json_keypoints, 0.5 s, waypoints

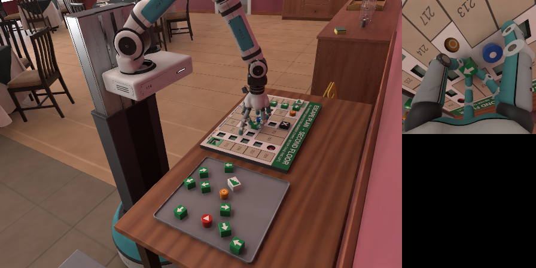R 462 245 41, 0 0 -100, 99 11 0, 29, tips 0 -23 146, 89 -29 145, 13 18 146, -13 18 146, -89 -29 145. Base. Camera 956 -676 689, -55 63 -55, 78 61 -9
{"arm": {"points": [462.6, 245.4, 160.6, 438.0, 242.5, 40.6, 486.8, 248.0, 40.5], "thumb": [0.0, -22.7, 146.3], "index": [89.2, -29.3, 145.0], "middle": [13.3, 18.1, 146.1], "ring": [-13.4, 18.0, 146.2], "little": [-89.3, -29.2, 144.7]}, "base": [0.0, 0.0, 0.000]}

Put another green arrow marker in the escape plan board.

{"arm": {"points": [462.5, 245.0, 154.5, 445.3, 243.1, 34.5, 479.7, 247.0, 34.5], "thumb": [0.0, -15.7, 143.2], "index": [89.2, -29.4, 144.9], "middle": [12.2, 13.1, 144.1], "ring": [-12.4, 13.0, 144.2], "little": [-89.0, -29.1, 144.8]}, "base": [-0.1, -0.1, 0.000]}
